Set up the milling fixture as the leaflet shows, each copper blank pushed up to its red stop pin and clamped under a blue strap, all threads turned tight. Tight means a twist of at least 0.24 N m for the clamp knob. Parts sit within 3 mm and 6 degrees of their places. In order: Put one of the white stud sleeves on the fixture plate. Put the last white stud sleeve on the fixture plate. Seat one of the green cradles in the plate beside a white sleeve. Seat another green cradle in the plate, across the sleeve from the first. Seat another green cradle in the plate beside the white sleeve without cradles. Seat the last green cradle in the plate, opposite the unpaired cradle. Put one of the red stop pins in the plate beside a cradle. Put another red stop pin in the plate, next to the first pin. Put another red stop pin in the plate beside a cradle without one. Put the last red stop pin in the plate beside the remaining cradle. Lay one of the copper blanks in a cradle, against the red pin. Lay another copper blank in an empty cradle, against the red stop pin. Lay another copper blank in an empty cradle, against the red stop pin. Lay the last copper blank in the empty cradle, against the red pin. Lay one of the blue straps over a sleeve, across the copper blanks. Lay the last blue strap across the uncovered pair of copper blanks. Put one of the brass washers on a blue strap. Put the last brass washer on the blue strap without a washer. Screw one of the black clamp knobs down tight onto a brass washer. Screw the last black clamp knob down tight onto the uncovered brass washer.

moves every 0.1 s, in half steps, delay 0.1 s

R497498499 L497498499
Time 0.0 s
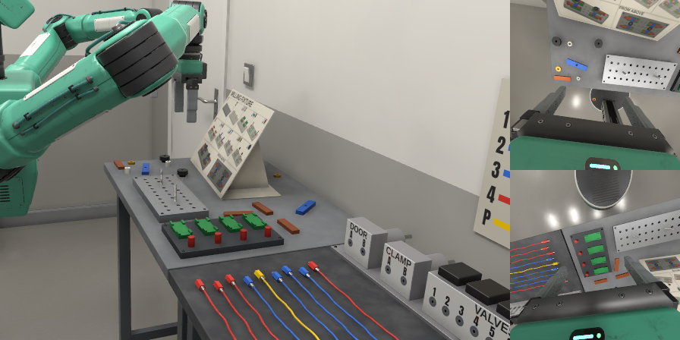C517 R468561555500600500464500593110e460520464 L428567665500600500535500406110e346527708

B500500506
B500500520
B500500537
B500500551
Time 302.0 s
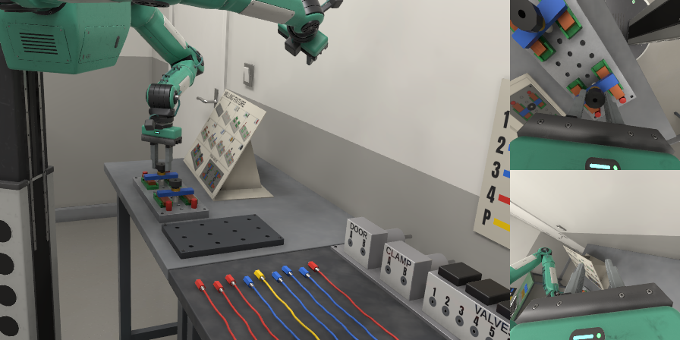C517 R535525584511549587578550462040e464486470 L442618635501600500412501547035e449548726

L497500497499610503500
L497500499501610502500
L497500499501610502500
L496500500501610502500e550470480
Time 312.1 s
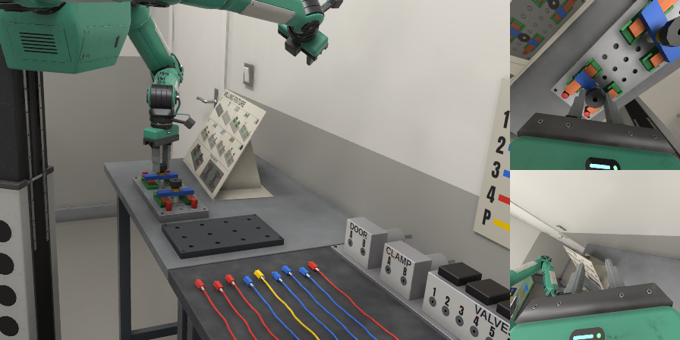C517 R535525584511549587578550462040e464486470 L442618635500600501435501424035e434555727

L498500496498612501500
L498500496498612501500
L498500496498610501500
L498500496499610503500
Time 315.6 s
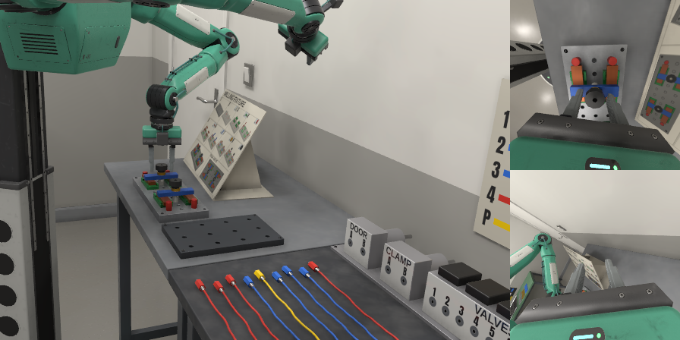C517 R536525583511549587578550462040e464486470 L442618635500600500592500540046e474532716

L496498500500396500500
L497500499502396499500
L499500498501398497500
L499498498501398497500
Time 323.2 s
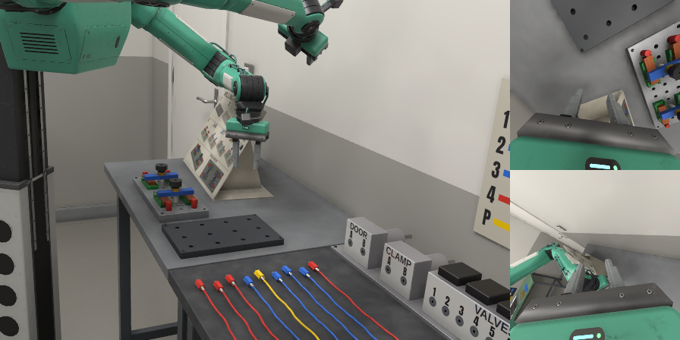C517 R535525583511549587578550462040e464486470 L505604607500600500403501523046e477548697

hold
hold
hold
hold
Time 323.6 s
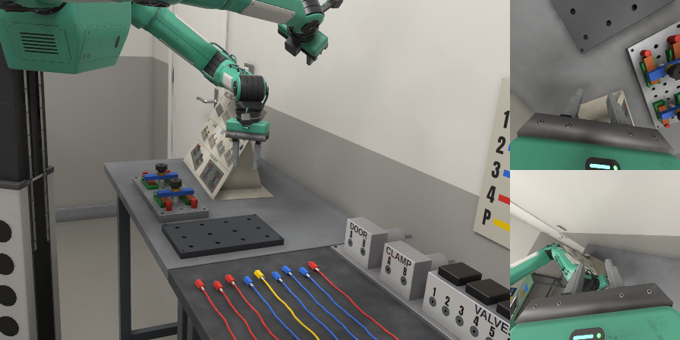C517 R535525583511549587578550462040e464486470 L505604607500600500403501523046e477548697

done
